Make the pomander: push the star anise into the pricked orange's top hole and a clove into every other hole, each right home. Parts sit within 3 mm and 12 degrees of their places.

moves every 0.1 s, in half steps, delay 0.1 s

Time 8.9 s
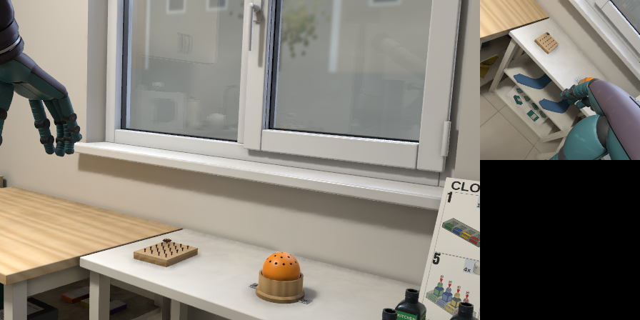C508 R426530430500600500538500593096t515488623i521606624m504606625r487607622l472604602e344438423

hold
B501498499
B505491497
B510482493
B516472490
B520464487
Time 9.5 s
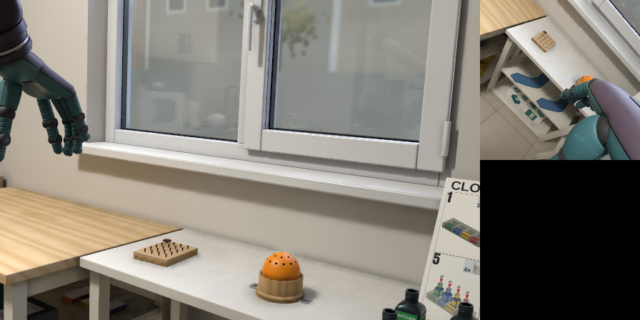C508 R433530429500600500539500592096t515488623i521606624m504606625r487607622l472604602e352438423

B524457484
B527450481
B530444479
B532440478
B534438476
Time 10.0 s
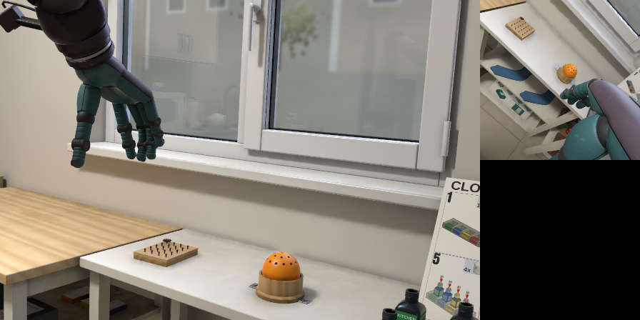C508 R460530425500600500545500589096t515488623i521606624m504606625r487607622l472604602e374438424

B535436476
R500500500 B534436476
B533438477
B532441478
B530445479
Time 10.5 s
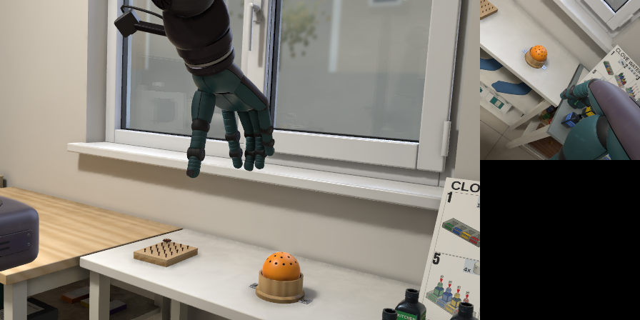C508 R501530416500600500553500585096t515488623i521606624m504606625r487607622l472604602e419438423

B527450481
B524457484
B520465487
B515474490
B509483493
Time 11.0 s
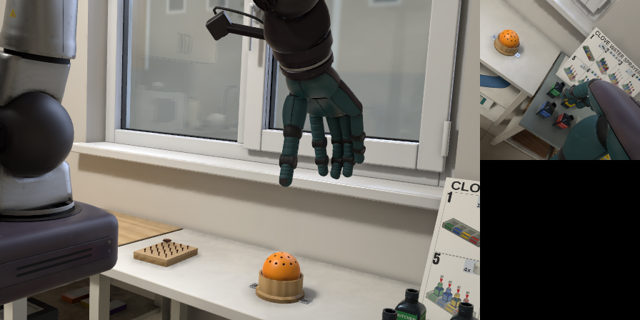C508 R524530410500600500557500582096t515488623i521606624m504606625r487607622l472604602e440438421

B504492497
hold
hold
hold
hold
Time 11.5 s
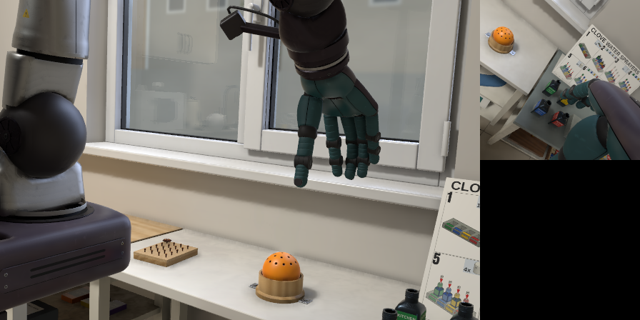C508 R526530409500600500558500582096t515488623i521606624m504606625r487607622l472604602e445438420

hold
Ri499500500m500496500
Ri497500500m500476497r500484501l500495502
Ri496500500m501449480r500456492l502471507
Ri495500500m502444456r502437465l506442491
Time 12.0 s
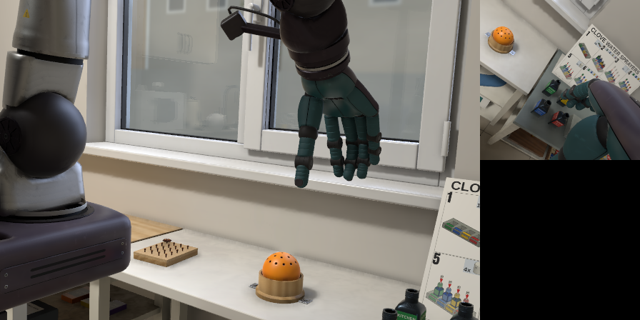C508 R527530408500600500558500582096t515488623i519606624m504591624r487598623l472601604e445438420

Rm502464456r503451448l507441464
Rm501487472r502477457l505466455
Rl501492467
Rm500499495l500501486
Rr500500498
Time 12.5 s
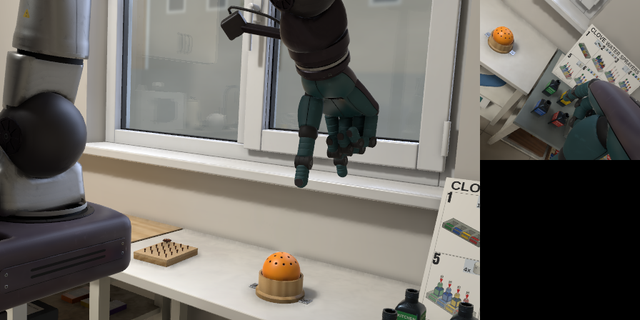C508 R527530408500600500558500582072t515488623i515605624m506544578r490539570l478539564e445438420

Rr500501496l501500497
R500500506t500510501i500484501
R504498518t500512501i500483498l500500499
R510496538t500513501i500485496
R515494559500502500500t500510497i501486483
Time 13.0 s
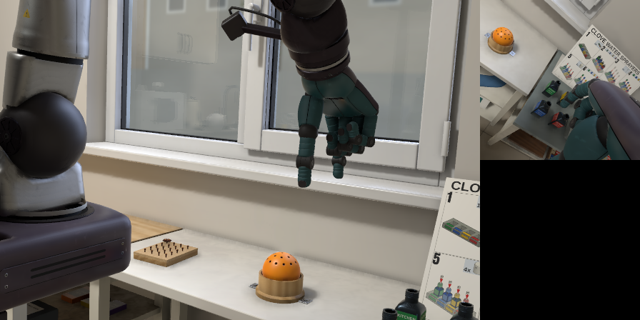C508 R527530411500600500558500582051t515499624i515588622m506543575r490540566l479539560e445438421

R519492582500504500500t500511491i501488485
R523492606500504500500t501513483i501490489
R525490622500504500500t501510485i501492497
R526492633500504500500t501511490
R525492635501504498500t499502499i500498499
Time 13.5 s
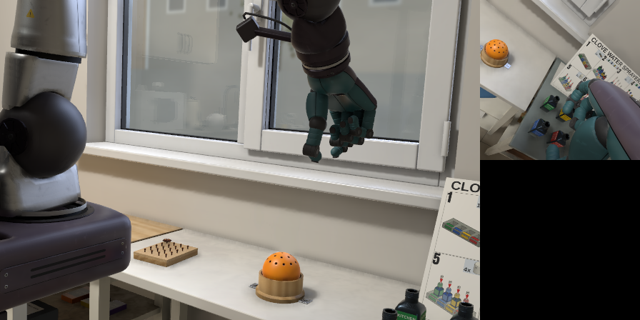C508 R532529430499600500560501580028t517515608i517572608m506543575r490540566l478539560e442437423

R521494634501506498500t500508498i501492497m500500498r500500498l500500498
R519496633t500504499i500499500m500500499r501500500l501500500
R515498633501506498500i500500501m501500500
R511500636m500500501r500500501
R507502637501506498500t501501500
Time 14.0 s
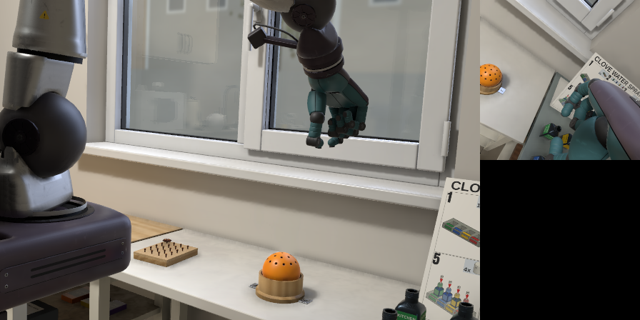C508 R536528459500600500563500578018t517523606i517569608m506543574r491540566l479539559e443437425

R503506636500506500500t500501500
R501508635500506500500
R495510635502506501500
R489512634503506499500
R483518632503506499500
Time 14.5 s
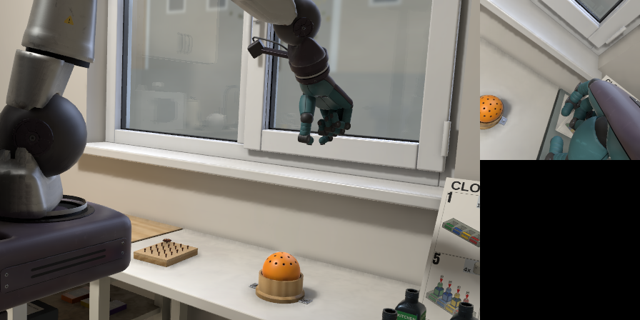C508 R536530488499600499566501575017t517524606i517570608m506543574r490540566l479539560e450438428

R476522630501506498500
R470526628501508498500
R463530625501508498500
R453534621501508498500
R444540616500508500500
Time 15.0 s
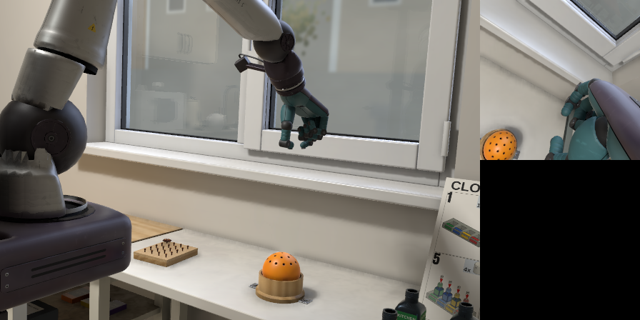C508 R531535516500600500569500572017t517524606i517570608m506543574r490540566l479539560e456441440

R436544611502508501500
R428550602502508501500
R422554595501508498500
R415556586501506498500
R409560579501506498500
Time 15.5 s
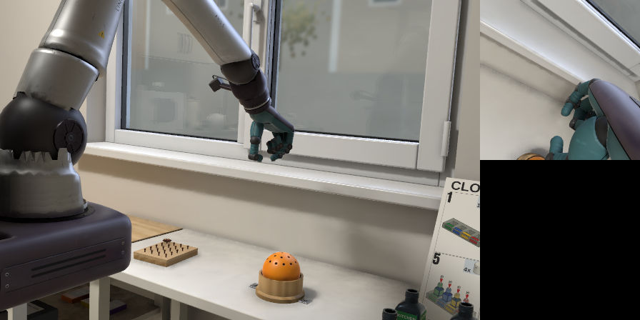C508 R516546539500600500573501568017t517524606i517570608m506543574r490540566l479539560e454445457

R404562569500506500500
R399566561500508500500
R396566551500508500500
R394568544
R393570537502506501500
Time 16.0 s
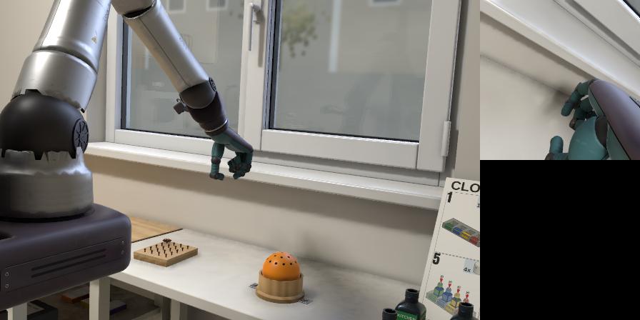C508 R495560553500600500577500564017t517524606i517570608m506543574r490540566l479539560e440451474

R390570532500506500500
R388570527500506500500
R392568520501506498500
R401562515
R416554507500504500500
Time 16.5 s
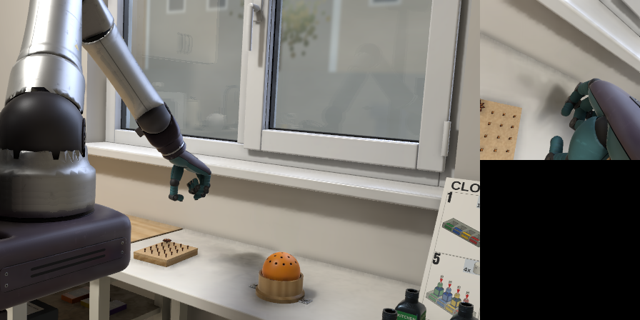C508 R472575560500600500579500561017t517524606i517570608m506543574r490540566l479539560e420461485

R435540504500504500500e450530514
R455526500e467520507
R477512500e483512505
hold
R499500497
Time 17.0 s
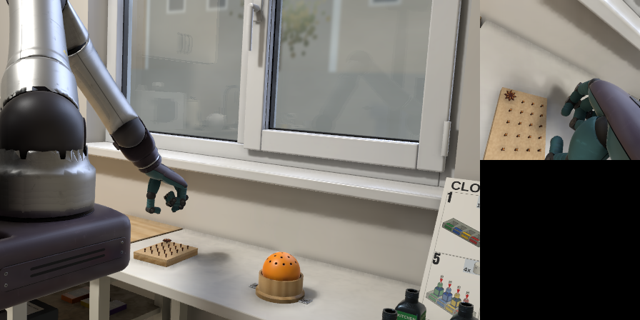C508 R460582561500600500581500559017t517524606i517570608m506543574r490540566l479539560e409467488

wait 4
R501496496
hold
hold
hold
R500502500
R500506506
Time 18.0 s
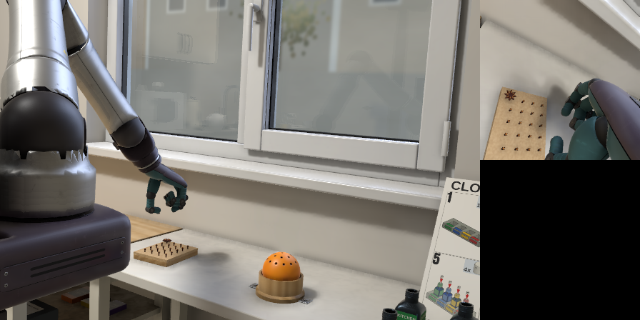C508 R460582561500600500581500559017t517524606i517570608m506543574r490540566l479539560e409467488

R499512515
R499518527
R499526544
R498534563
R499542578
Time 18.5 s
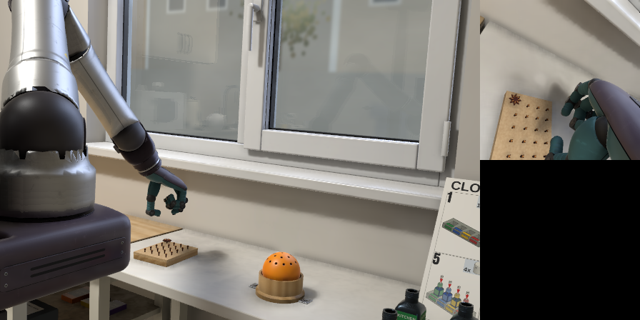C508 R460586567500600500581500559017t517524606i517570608m506543574r490540566l479539560e410473493

R499548585502500501500
R500558570
R500564551
R499558527
R500546511
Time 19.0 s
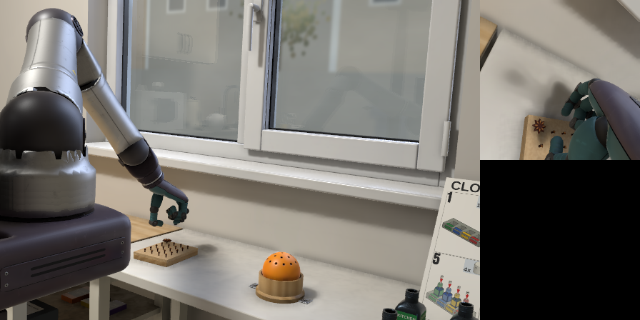C508 R460596581500600499581500559017t517524606i517570608m506543574r490540566l479539560e413485502

R499526502
hold
hold
hold
R501508498
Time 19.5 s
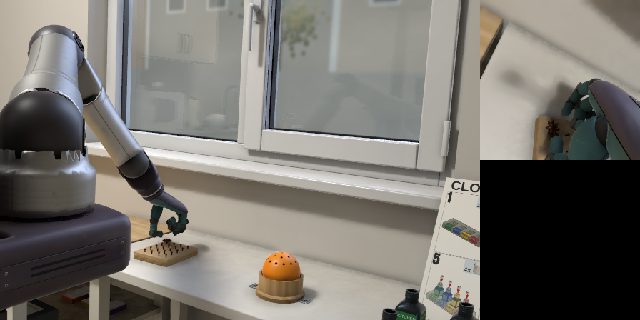C508 R460602583500600500581500559017t517524606i517570608m506543574r490540566l479539560e412491504

R501516498
R501522498
R501518498
R499512497
R499508497
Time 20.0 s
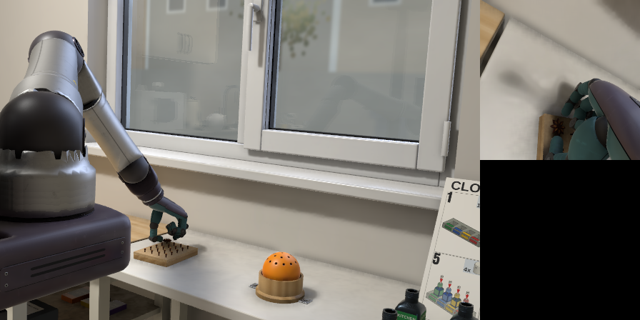C508 R460606583500600500581500559017t517524606i517570608m506543574r490540566l479539560e412494505

hold
hold
hold
Rt501505500i501495500
hold
Ri501495500
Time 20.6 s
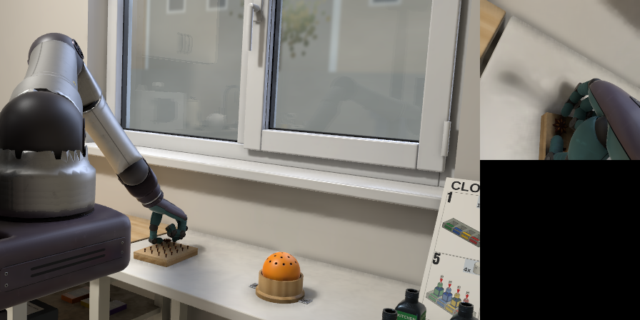C508 R459607583500600500581500559014t517526606i517568608m506543574r490540566l479539560e412495505

Ri500495500
Rt500501500i500495500
Ri500499500
Rt500500499i500499498r500500499
Rt500502499i501497498m500500497r500500497l500500497
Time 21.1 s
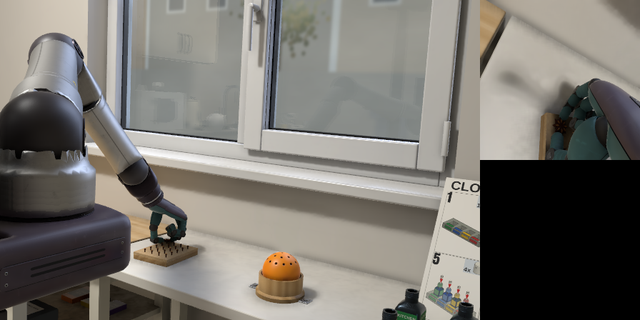C508 R459607583500600500581500559010t517529606i518563608m506543574r490540566l479539560e412495505

hold
Rt500503499i500496499m500500497r500500497
Rt500503499i500496499m500500497r500500497l500500498
Ri500495499m500500497r500500497l501501498
Rm500500497r500500497l501501498
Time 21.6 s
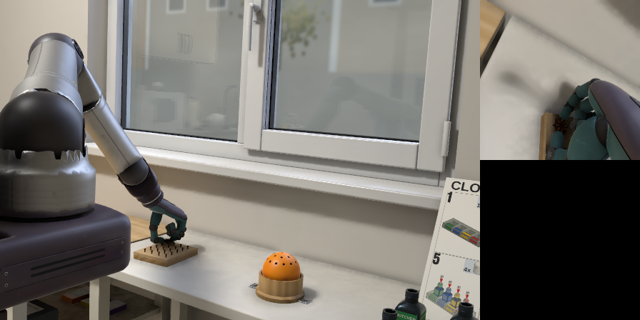C508 R459607583500600500581500559008t518530606i518562608m506543569r490540561l479539556e412495505

Rm500500497r500501497l500501498
hold
R501494496m500500497l500501498
R501486496
R501474496m500501498r500501499
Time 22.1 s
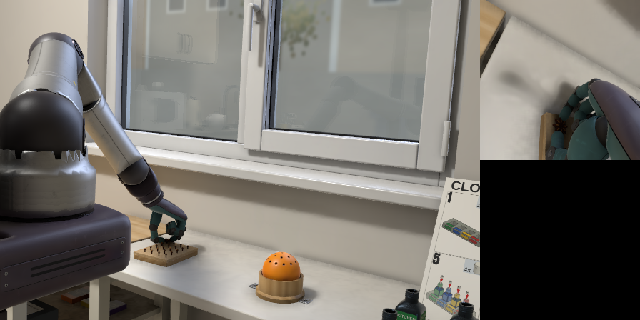C508 R459607583500600500581500559007t518530606i518562608m506543565r490541559l479541553e412494505

R505464493t500503498i501495498
R518452481
R532442465500502500500
R556438440
R571440422
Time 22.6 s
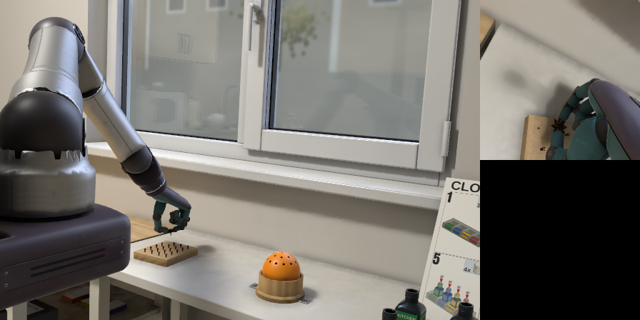C508 R463598580500600500581500559007t518531607i518561608m506544564r490541558l479541552e413488503

R585446408500502500500
R591452404
R594456400500504500500
R595460399
R593464398
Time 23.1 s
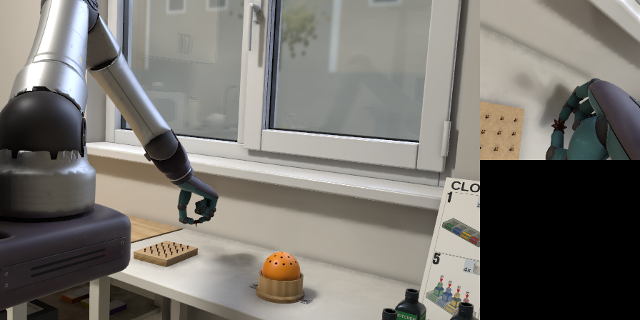C508 R481587561500600500582500558007t518531607i518561608m506544564r490541558l479541552e421473496

R593466398497502501500
R595468399
R595468399500504500500
R595472399
R595474399500504500500
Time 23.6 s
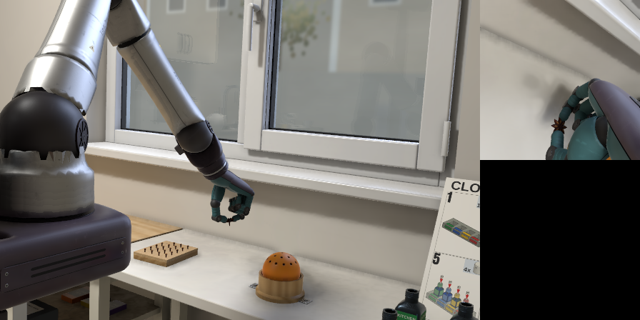C508 R502580540500600500583500556007t518531607i518561608m506544564r490541558l479541552e436461487

R596478397
R595484399
R588496407500502500500
R575510417
R554524441
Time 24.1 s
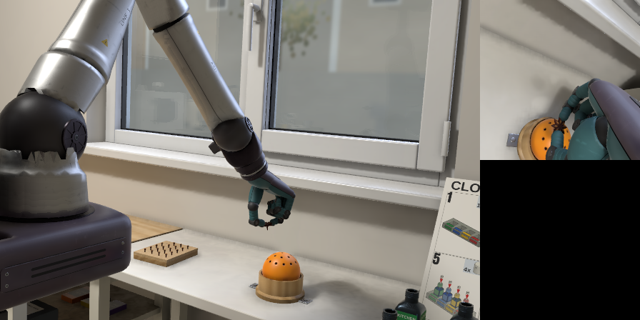C508 R521577519500600500584500555007t518531607i518561608m506544564r490541558l479541552e454454475

R531532462500502500500
R513526483
hold
R501504498
hold
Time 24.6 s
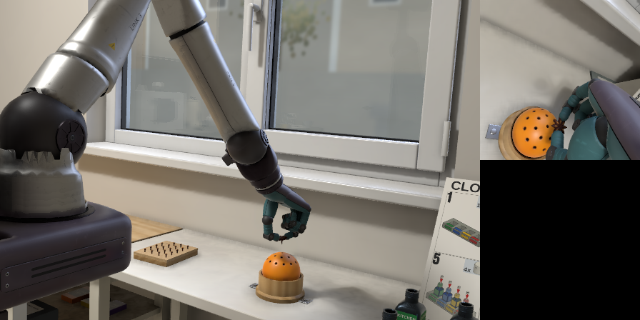C508 R527582513500600500584500554007t518531607i518561608m506544564r490541558l479541552e462457474

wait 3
R500500500
R500504500
R502510501
R504512501e500514517
R504514501
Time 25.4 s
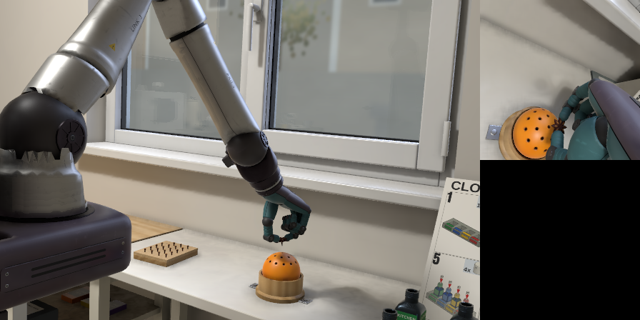C508 R527583513500600499584500554007t518531607i518561608m506544564r490541558l479541552e462457475

R504512501
R502510501
R501510498
R499510497
R499512497499500502500
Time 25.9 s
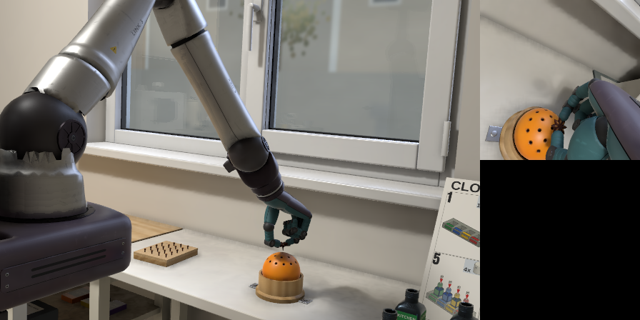C508 R528586514500600500584500554007t518531607i518561608m506544564r490541558l479541552e462460479

R500510500495500509500
R502510501489500517500
R506508500486500520500
R506504500487500519500
R504504500491500512500
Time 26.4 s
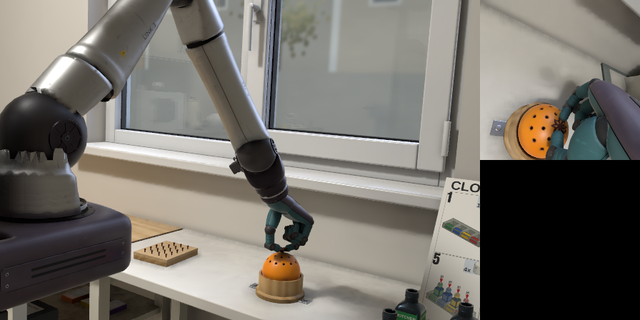C508 R528589514491599493584511553007t518531607i518561608m506544564r490541558l479541552e471460473

R500504500
R498508499
R498508499
hold
R499498497t499504498i500496500r499501499
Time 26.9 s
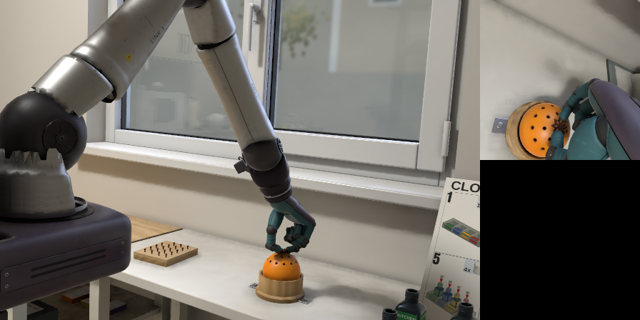C508 R528590514487599491583516553007t518531606i518561608m506544564r490541558l479541552e477461468

hold
hold
hold
hold
hold
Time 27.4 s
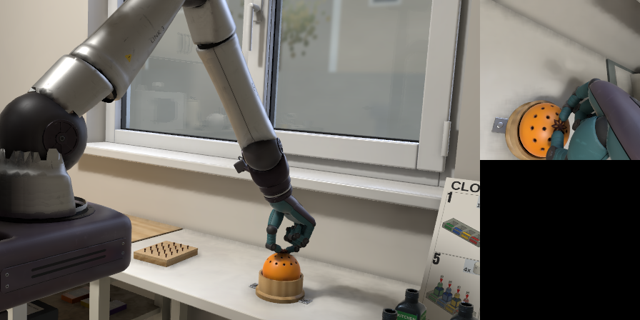C508 R528589514487599491583516553007t517531607i518561609m506544564r490542557l479541552e477461468

Rt500502498i501497499
R501498498t500501500i500499500
R501492498t500498500i500501500
R498484499t499496501i499504500
R494470504t500496501
R487460512499498497500t500498500
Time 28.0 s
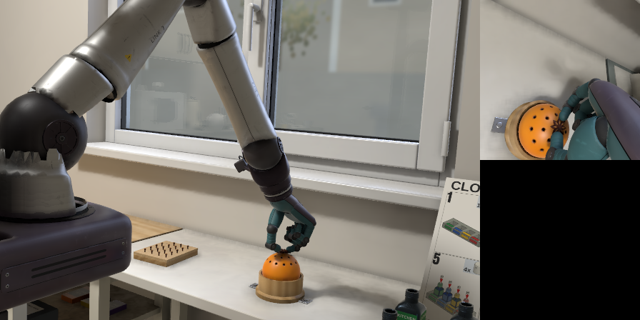C508 R528589514487599490583516553010t517529607i518563609m506544564r490542557l479541552e477460467

R469460533498498495500t500501499m500499505r500499504l500498502
R444466558498496493500i500500499m500499507l501498503
R423480582499498491500i500500499m500499507l501498503
R409494596499496491500m500500505r500500502l500499505
R404506603498496489500m500500503r500500502
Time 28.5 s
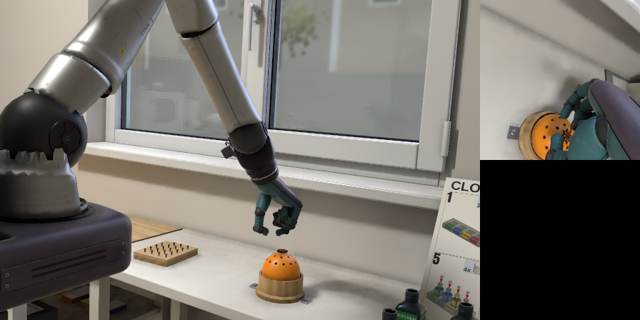C508 R520582522491599490583514554011t517528607i517565608m506543570r490541561l479539555e467457471

R402514603498496489500m500500502r500500502l500500503
R402518603498496489500r500500502e405538574
R404520603498496489500r500500502l501500501e414542564
R405524601498496489500m500501501r500500502
R405528601500498489500
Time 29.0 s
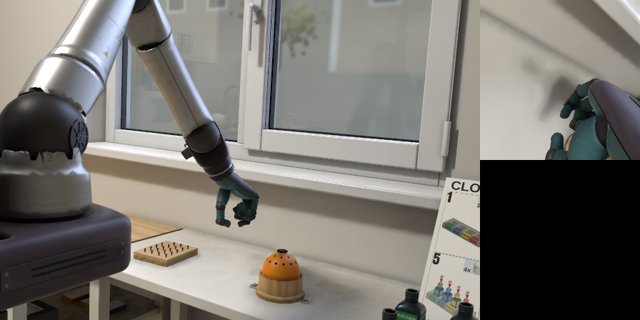C508 R498585547500599487582507556011t517528607i517566608m506543573r490541564l479539559e442465490

R406534600500496489500r500499501
R408540598499496491500r500499501
R419548587499496491500
R433554571499498491500
R456554545498498493500
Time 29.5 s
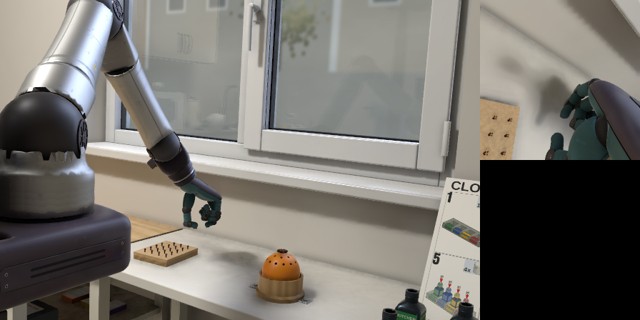C508 R481592566506599486581503558011t517528607i517566608m506544574r490540566l479539560e431476499

R474548524500498496500
R490532509
hold
hold
hold
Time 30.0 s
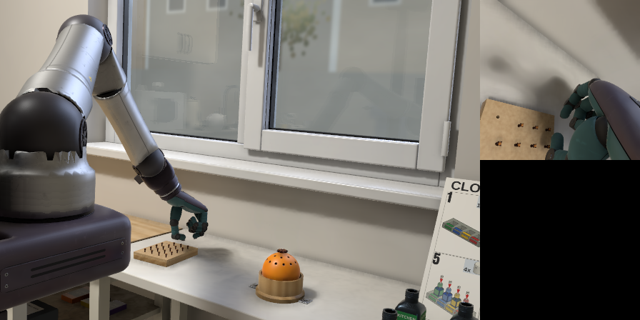C508 R475601573510598486581500559011t517528607i517566608m506544574r490540566l479539560e426486504

R500502496t501505500i501495500
R501508496
R501514496i500495500
R501516498i500497500
R501514498
R499512497t499497499i500498499
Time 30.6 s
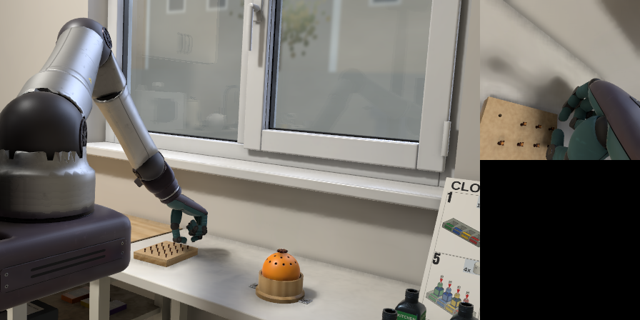C508 R475603573510598486581500559004t518533607i518561608m506544574r490540566l479539560e425487505

R501508498t500501498i501496498m500500498r500500498l500501499
R501506498t499500499i500499499m500499500r500501500l500501500
Rt500503499i500497499m500500498r500500499l500501499
Rt500501501i500502501m500500501r500500501l500500501
hold
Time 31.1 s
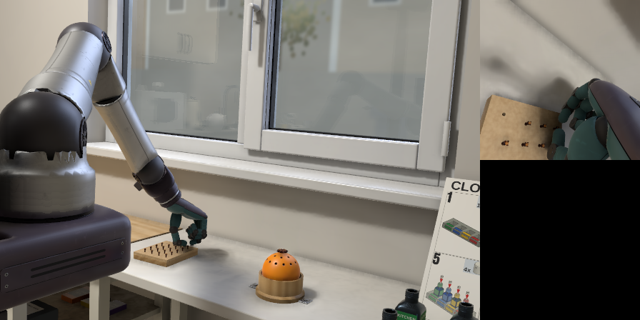C508 R475606573510598486581500559002t517534605i518558607m506543573r490541565l479539559e425489506

hold
Rt500504500i500495500m500500501
Rt500505500i500495500
Ri500495500
Ri501495500
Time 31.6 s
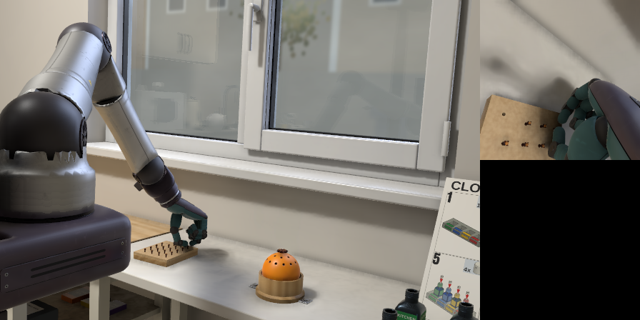C508 R475606573510598486581500559000t518537606i519556608m506543574r490540566l478539560e425489506

Rt500501500
Rt500499499i500499499
R499500497t500502498i500498498m500500498r500500499l501500498
Rt500503497i500498497m500500497r500500497
Rt501504498i501497498m500500497l501500497
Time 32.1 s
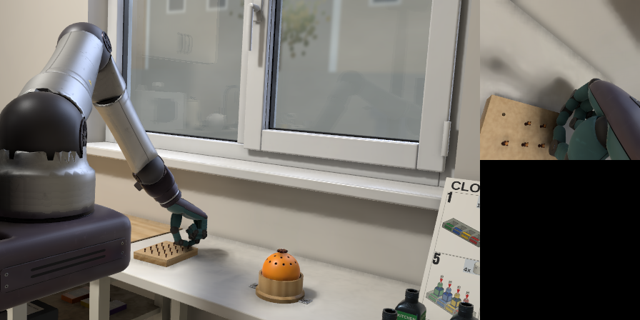C508 R475606573510598486581500559000t517538606i519553608m506543574r490540566l479539560e425489506

Rm500500497r500500497
Rm500500497r500500497l500500497
Rm500500497
Rm500500497r500500497l500500498
Rm500500497r500501497l500501498
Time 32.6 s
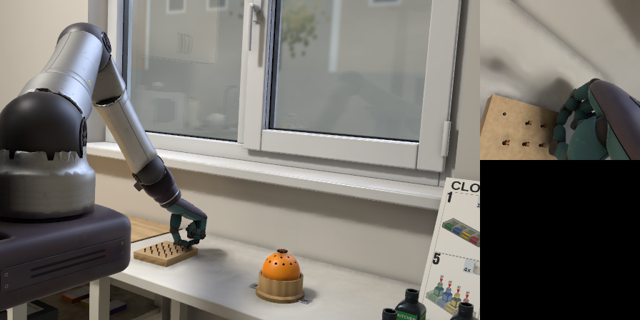C508 R474606573510598486581500559000t518538606i520553607m506544568r490540561l479539555e425489506

hold
R501494498m500501498l500501498
R501486496
R501478496503502499500m500501498r500501499l500501499
R502470494503508499500
